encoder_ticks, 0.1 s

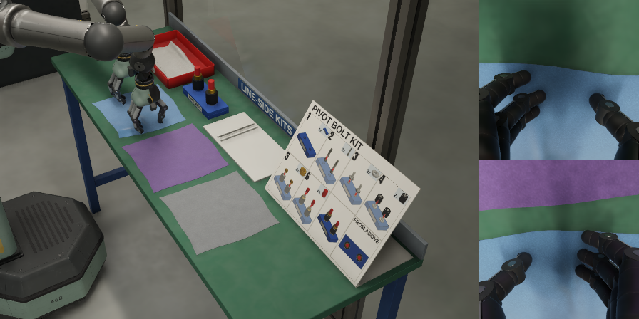R joints 101 60 -125 114 -65 -4 -36, 432 -338 19, -2 0 -100, -100 6 2, 53, tips 0 -41 145, 23 34 147, 0 29 147, -23 26 147. L joints 96 -18 -119 75 -61 14 2, 446 -151 18, -2 0 -100, 100 -5 -2, 50, tips 0 45 145, 23 -40 147, 0 -23 147, -23 -30 147. Torso joints 740. Base. Camera -166 -1887 1224, 40 65 -64, 85 -52 0
3198,2733,622,3344,1314,1999,1643,53,0,-41,145,23,34,147,0,29,147,-23,26,147,3137,1843,693,2900,1353,2208,2070,50,0,45,145,23,-40,147,0,-23,147,-23,-30,147,740,0,0,2048

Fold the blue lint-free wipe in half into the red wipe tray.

3194,2733,621,3339,1318,1997,1640,33,0,-24,143,23,28,146,0,23,145,-23,22,145,3136,1841,691,2897,1353,2206,2071,34,0,27,143,23,-30,146,0,-21,145,-23,-23,145,739,0,0,2048
